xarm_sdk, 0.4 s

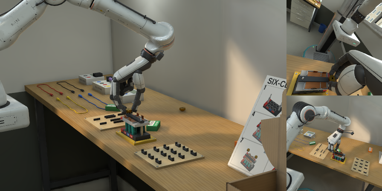R 521 -239 102, 0 0 -100, -85 53 0, 16, tips 21 48 176, 34 86 178, 8 85 177, -15 61 79, -32 60 72. Camera -331 -1728 567, 51 83 -24, 85 -53 -3
arm.set_servo_cartesian([521.4, -238.6, 102.3, -179.7, 0.1, -122.0])
arm.set_gripper_position(103)
arm.move_thumb(21.4, 47.7, 176.2)
arm.move_index(33.9, 86.5, 177.7)
arm.move_middle(8.3, 84.5, 177.0)
arm.move_ring(-14.6, 60.8, 79.1)
arm.move_little(-31.5, 59.8, 72.0)

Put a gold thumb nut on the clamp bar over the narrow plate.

arm.set_servo_cartesian([521.4, -236.6, 101.7, -179.5, -0.3, -92.5])
arm.set_gripper_position(142)
arm.move_thumb(20.7, 44.3, 176.4)
arm.move_index(33.9, 90.3, 177.9)
arm.move_middle(8.3, 88.4, 177.1)
arm.move_ring(-14.9, 61.3, 78.6)
arm.move_little(-30.6, 59.3, 72.4)
